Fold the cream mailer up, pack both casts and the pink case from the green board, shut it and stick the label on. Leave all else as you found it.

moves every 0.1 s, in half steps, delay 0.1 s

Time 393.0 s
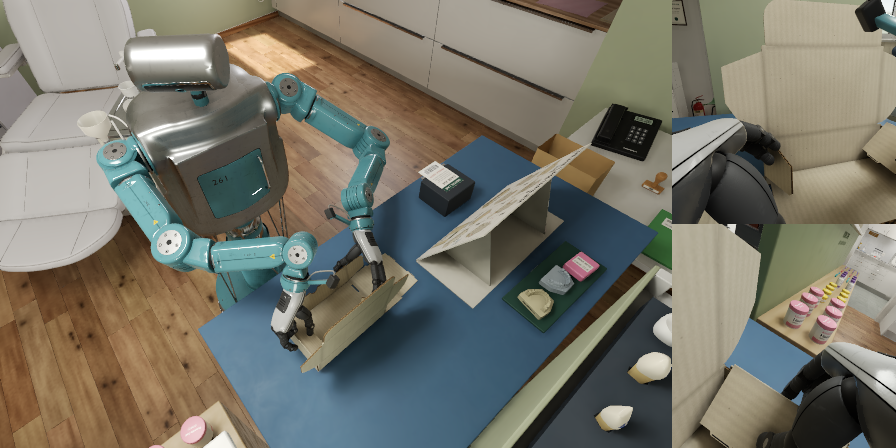C551 R466714336525595481429505430020t515522624i515571625m506543570e400673373 L498714371460573444429514569096t512527616i522387619m503392625e514698486

Rm500501505 Li499504500
Rm500501505
Rm500501506 Li499503500
L500506498502500502500i499500501m500499500
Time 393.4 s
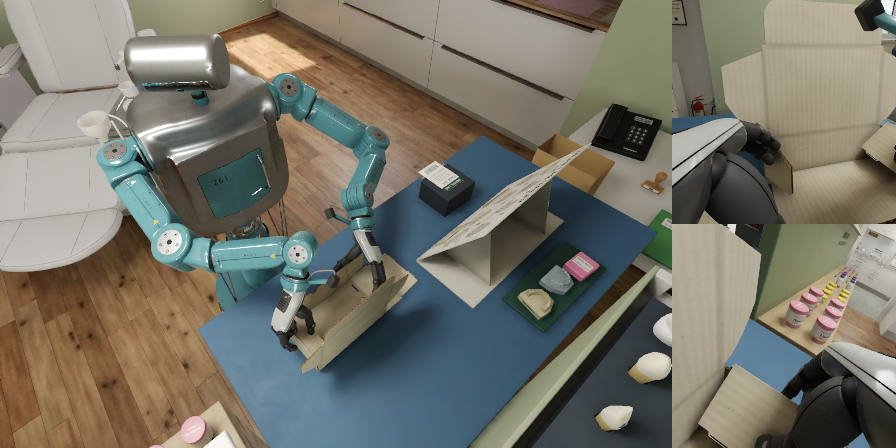C551 R466714337525595481429505430022t515520624i515572625m506543572e401673374 L498714372460573444429514569096t512527616i523387618m504392625e514698486

Rt500501500m500501506 L500508498i499499501m499500500
Rt500501501m499501507 Li499498501m500501500
L500508498m500501500
Li499501501
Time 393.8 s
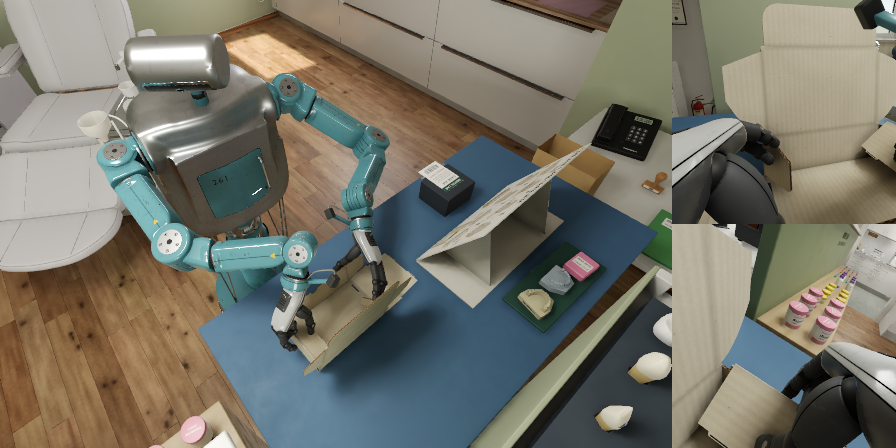C551 R466714337525595481429505430022t515521625i515572625m506543574e401673374 L498714372460573444429514569096t512527616i524382618m503392625e514698486

Rt500501500 L500508498
R502518498 Li498503501
Li497504501
Rm500502506
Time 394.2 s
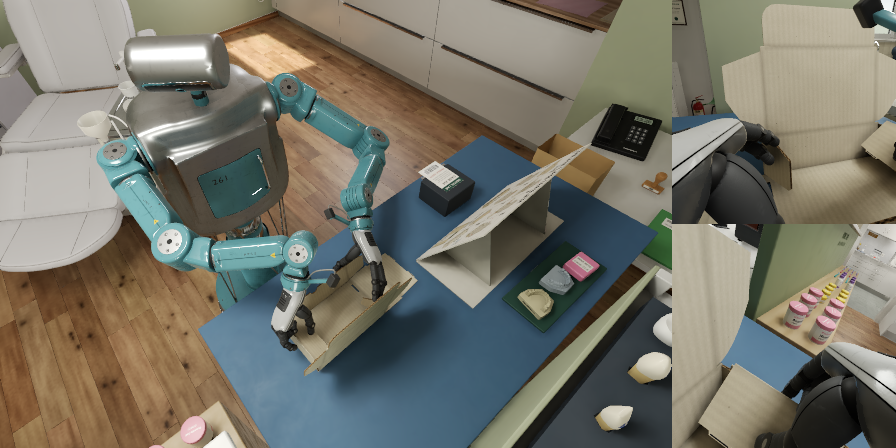C551 R466714337525595481429505430021t516522625i515572625m506543574e401673374 L498714372460572444429514569096t512527616i524382617m503392625e514698486

Li497505502
Rt499501499 Li497505502
Rm501501505 Li497505503
Lt503483508i497514508m501505501
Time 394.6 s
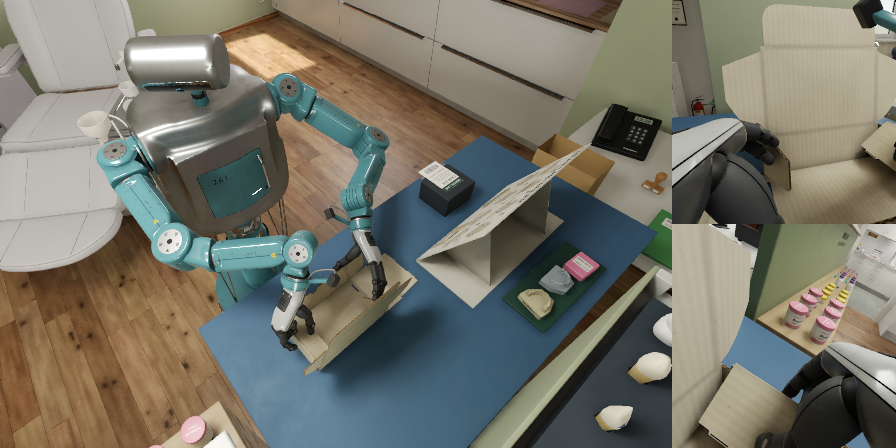C551 R466714337525595481429505430021t515522624i515572625m506543574e401673374 L498714372460572444429514569096t512527616i523382617m503392625e514698486

Li497515508m501505500
Lt503486506i497521508m500501500
L502510498t502490503i498519505m500501500
Lt501491503i498515503
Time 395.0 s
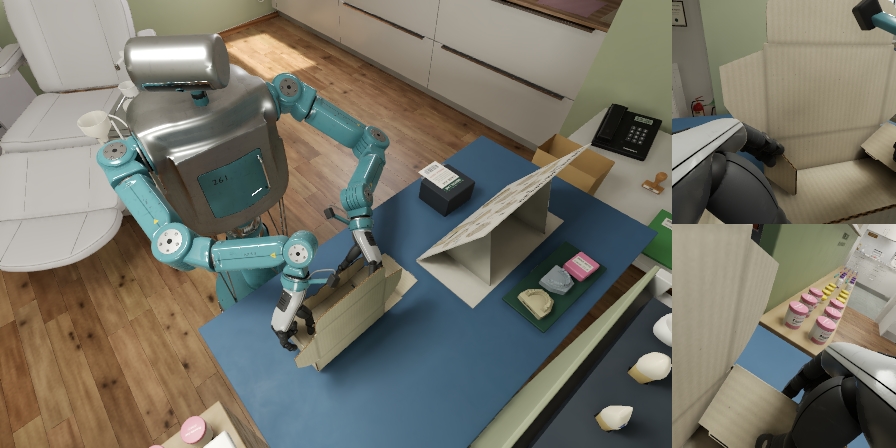C551 R466714337525595481429505430021t515521624i515572625m507543574e401673374 L498714372460572443429515569096t514511623i523396625m504395625e514698486

Lt501491502i498513501m500503500
Rm499501505 Lt500495501i498510501
Lt500498500i498505500
Lt500501500i498502500m501500500
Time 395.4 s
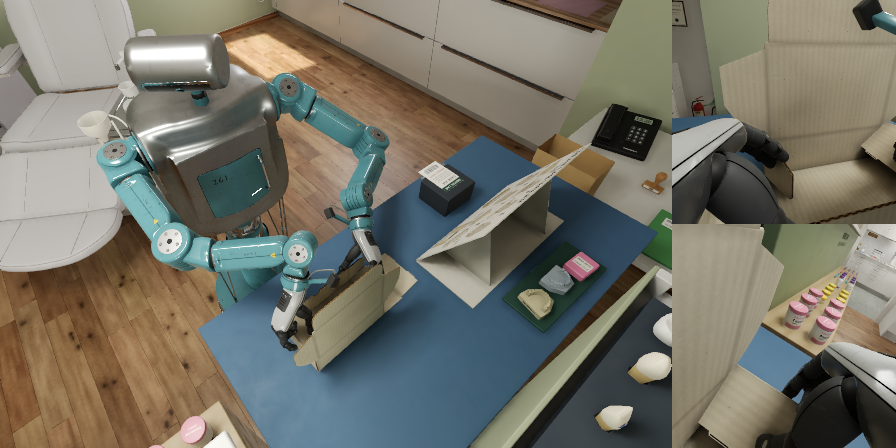C551 R466714337525595481429505430021t515521624i515572625m506543574e401673374 L498714372460572443429515569090t515506624i523405625m503398625e514698486

Rt499502500m499501504 Li498501500
Lt500499500i498503500m501502500
hold
Lt500498500
hold
R502522498 Lt500500501i498502500
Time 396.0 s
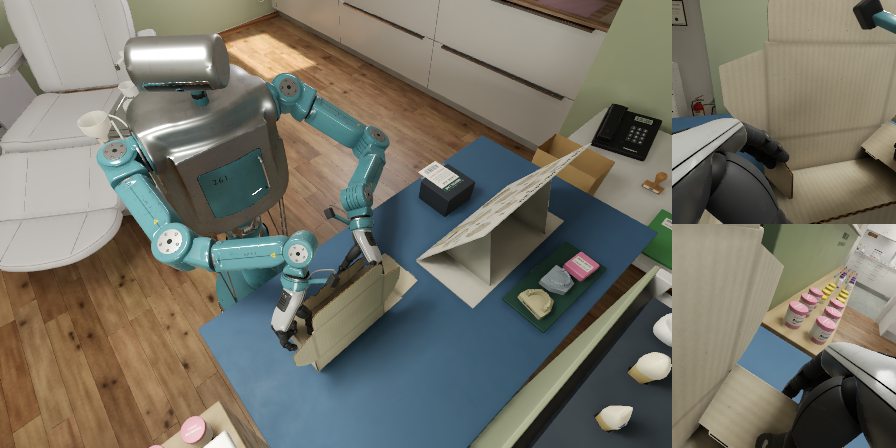C551 R466714337525595481429505430021t515522624i515572625m506543574e401673374 L498714372460572444429514569089t515506624i523406625m504399625e514698486

R502526498t500501500
R502528498
R502528498m500500505 Lt500498500
R504530500498502504500
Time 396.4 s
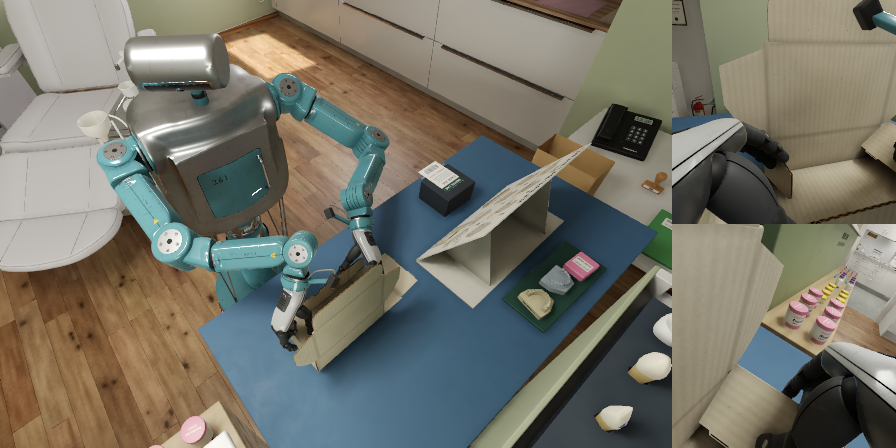C551 R466714337525595481429505430021t515522624i515572625m506543573e401673374 L498714372460572444429514569090t515507624i523406625m504399625e514698486

R506530501493504509500
R506528501489504511500m500501507 Lt500499500
R506528503489506511500 Lt500502500i498491500m500498500
R508530503489506511500m500501507
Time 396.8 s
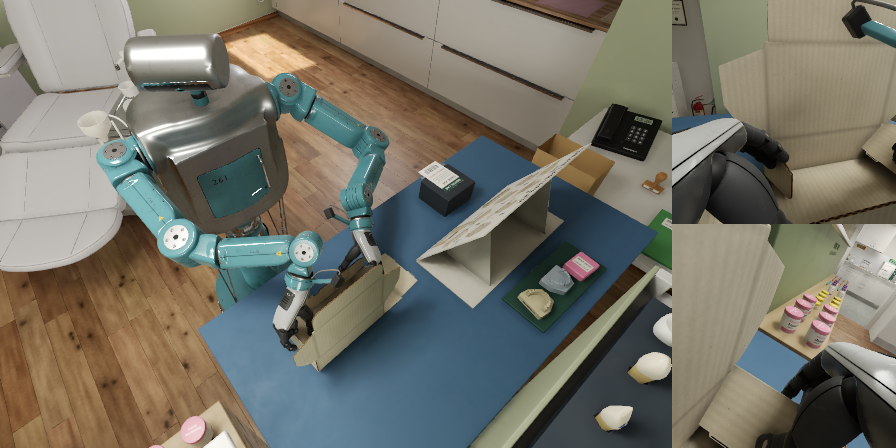C551 R466714337518595474427496432021t515521624i515572625m506543573e406672378 L498714372460572444429514569088t515506624i523406625m504399625e514698486

R508530503489506513500 Lt500502500
R508530503488506514500
R508532503487506512500m500499506
R508532501493504507500
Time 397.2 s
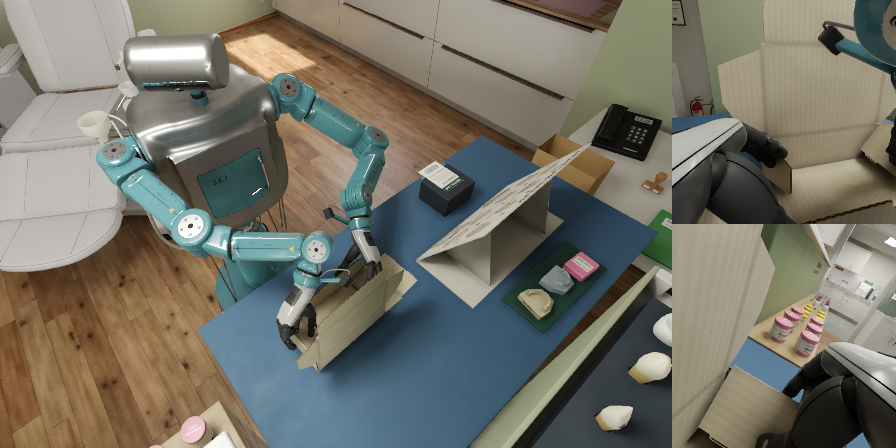C551 R466714337507593465425482437021t515522624i515572625m506545575e412672385 L497714372460572444429514569095t515509624i524399626m504398625e514698486

R506532499498502502500
Rt501500500
Rt500499500
Rm500498503 Lt500497500i497504500m500503500
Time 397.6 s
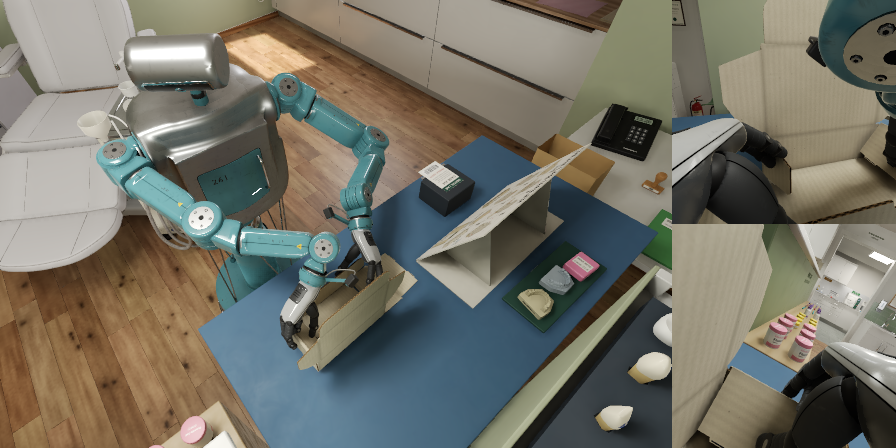C551 R467715337504593462424478438021t515522624i515572625m506544576e414672387 L497714372460572444429515569096t515509624i524398625m504398625e514698486

R502528498 Li497511500
Rm500498502
Lt500503500i497497500m500497501
Lt500499500i498504500m500500501
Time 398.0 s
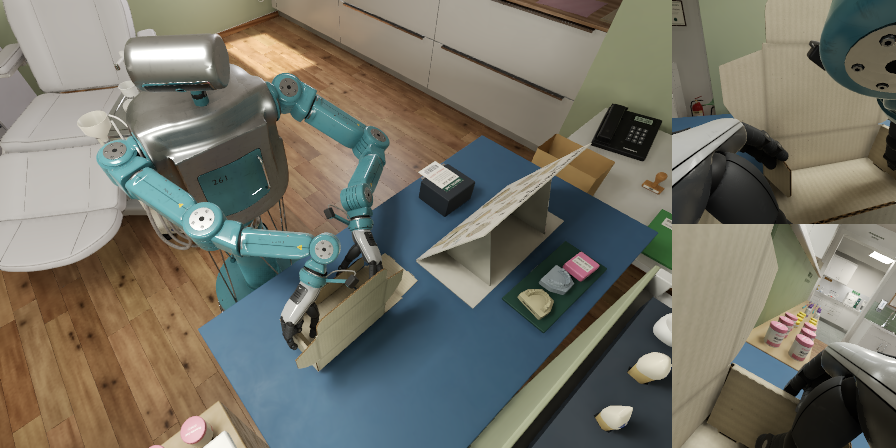C551 R467716337504593462424478438021t515521624i515572625m506542575e414672387 L498714372460572444429514569088t515506624i523406625m504401625e514698486

Rt500504500i500497500m500501500
R500520496t500505500i500496500
R497518494t500505500i500496500m500501500
R495516493502498498500t500504500i500495500e488502485
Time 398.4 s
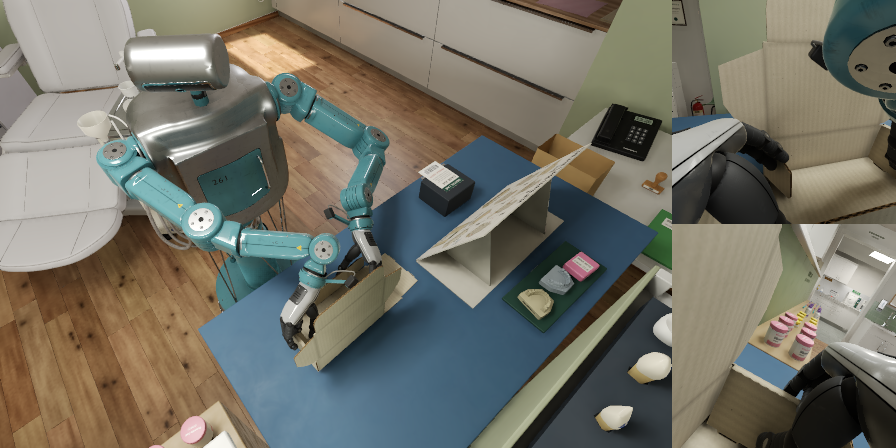C551 R466716337504593463425479438017t515525624i515570625m506543573e413672386 L498714372460572444429514569087t515506624i523407625m503402626e514698486

R493514491t500504500i500496500e486498482
R491514491t500504500i500495500
R491512491t500504500i500495500
Rt500499500i500495500
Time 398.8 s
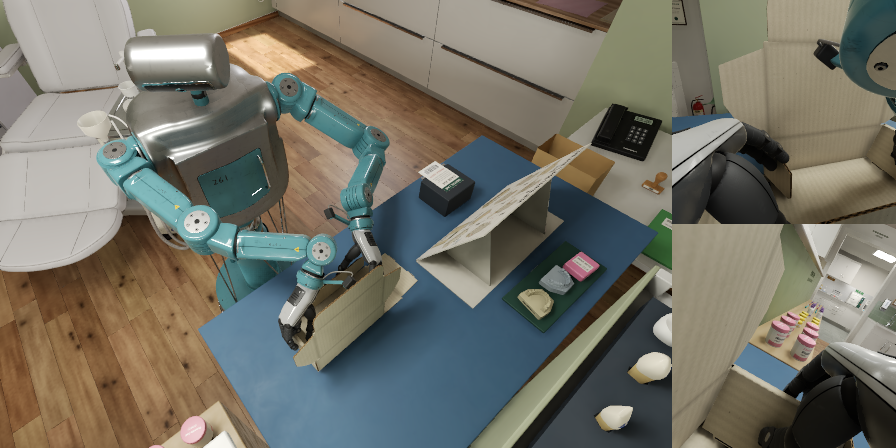C551 R465716336505593463425479437010t515529625i516565625m506542571e411671384 L498714372460572444429514569087t515506624i523408625m503401626e514698486

Ri500497500 Lt500501500i498494500m501499499
R497508494t500509498i501492498m500501503 Lt500504500i497490500m501494499
R497506494t502521494i503482493m500501500 Li497490500m501494499
Rt503530488i505473487m500501498 Li496493499m500496500
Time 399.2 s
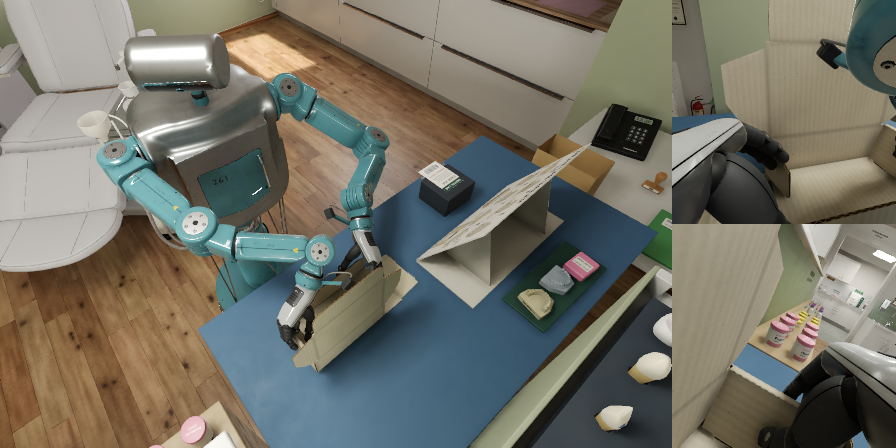C551 R465716335505593463425479437006t515531624i516561625m507543571e411671383 L498714372460572444429514569094t515509624i523401626m504398625e514698486

Rt503526489i505474487m500500497 Li496494498
Rt503525490i505474488m500500497
Rm500500497 Li495495497m500501500
Rt502522491i504478490m500501498
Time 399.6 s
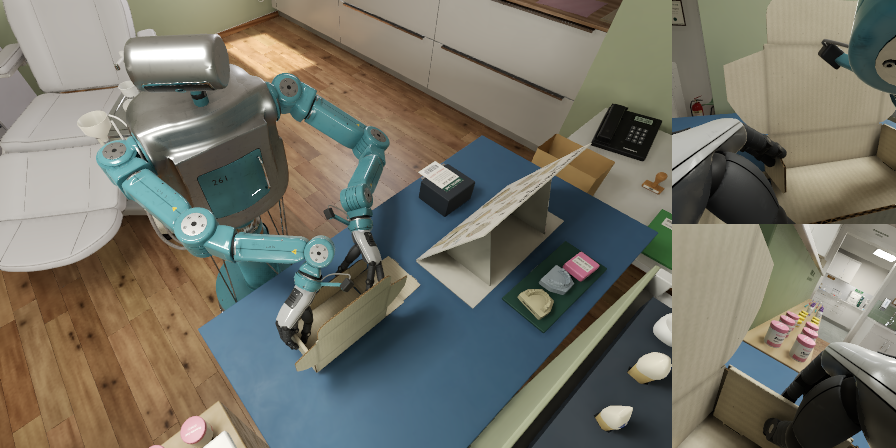C551 R464716335505593464425480437000t516537623i516556623m507544566e411671383 L498714371460572444429515569096t515510624i522397625m504395625e514698486

R502502498500500500500m500501497 L502502498500500500500m501502501
hold
Li496496498
R500502500i504477488 L500504500
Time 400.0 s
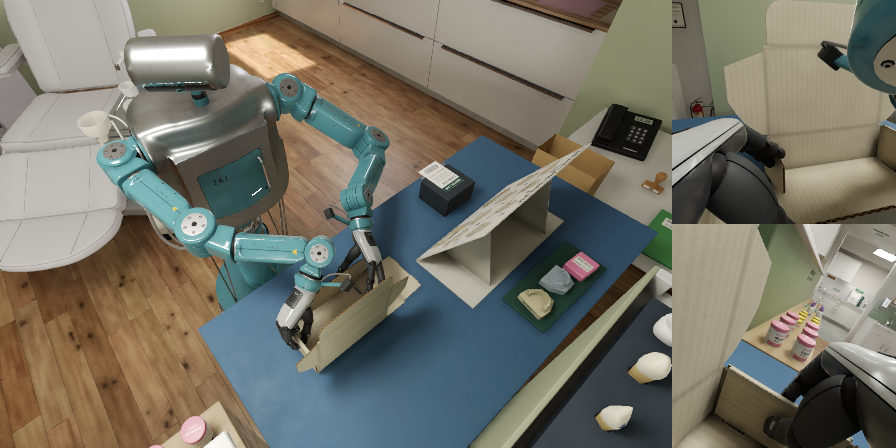C551 R465716335505593464425480437000t516538623i517556624m507545563e411671383 L498714371460572443429516569096t515510624i521397625m503396625e514698486

Lm502502500
R500500500t502519492i504479490 Lm503502500
R500496500t501514495i503483493m500500499
R500492500t500508497i502489496
R500494498498502500500t500506498i501492497
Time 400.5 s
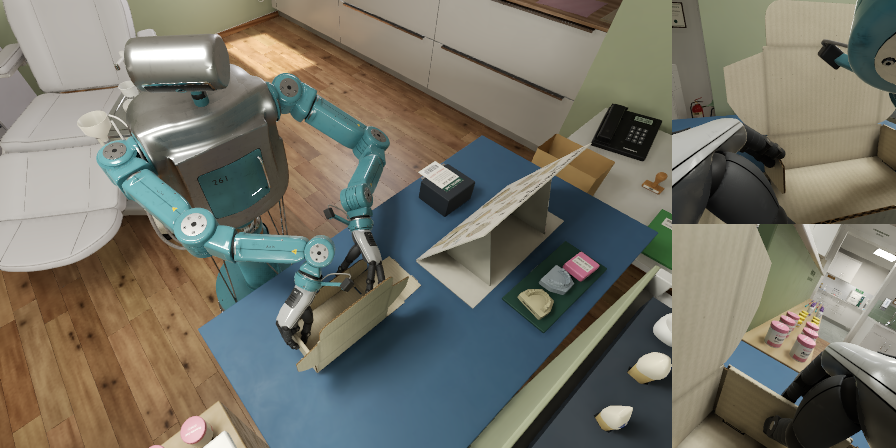C551 R465715335505593464425480437000t516537623i516556624m507545562e410671383 L498714371460572443429515569096t515510624i521397625m503396625e514698486

R500498498 Lm503502501
Li496496498
Rt501509498i502490497
Lm504502500
hold
Rt500511497i501489496
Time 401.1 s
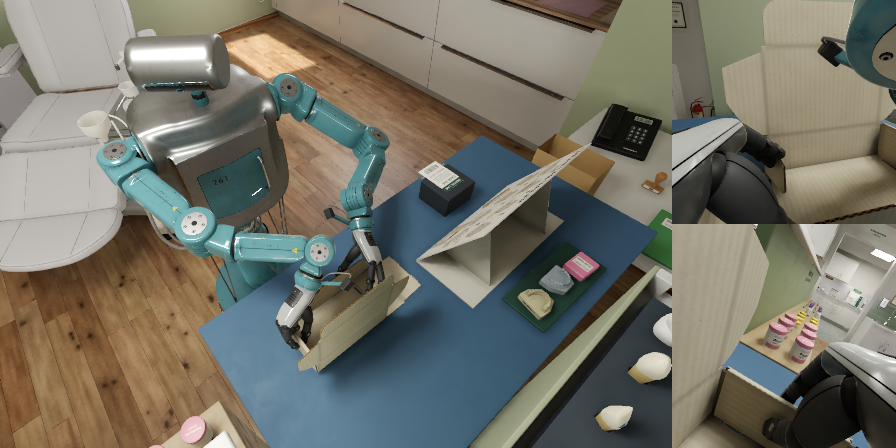C551 R465715335505593463424479438000t516536624i516556625m507545562e411671383 L498714371460572443429515569096t515510624i521397625m504397625e514698486

R500500500
R500502500 Lm503502501
R500508500
R500514500
R500516500
R500518500t501512496i502487495m500500501 Li495496498
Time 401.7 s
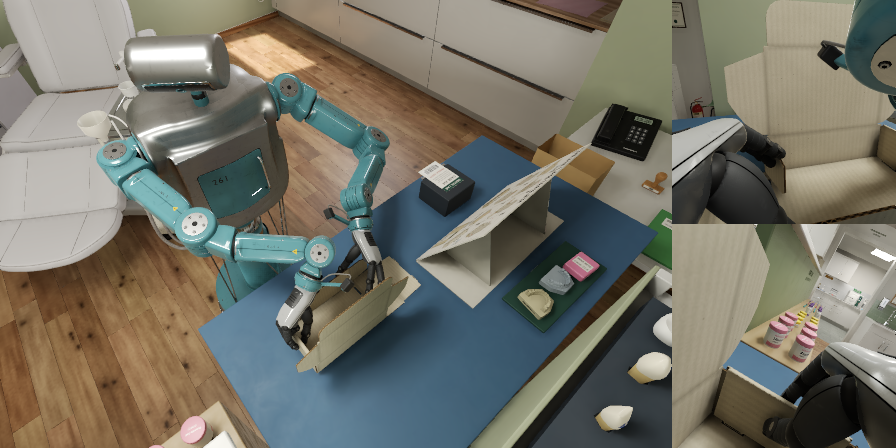C551 R465716335505593463424479438000t516537624i516556625m507545562e411672383 L498714371460572443429515569096t515510624i522397625m504397625e514698486

R500522500t501514495i503484494
R500526500t501517493i503481492
R500526498t501519492i504478490
R500528498t502522490i505476489 Lm504503500
